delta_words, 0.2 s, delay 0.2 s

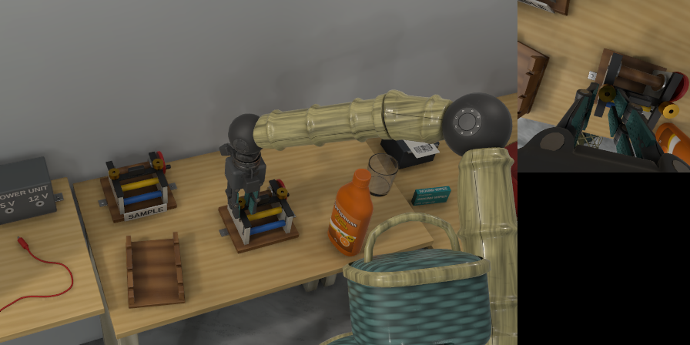R 61 1240 1051, 1 100 0, 93 -1 37, 29. Camera 1356, 6 73 68, 100 -8 0

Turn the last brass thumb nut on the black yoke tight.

R right 3 away 9 tipaway 0 close 1
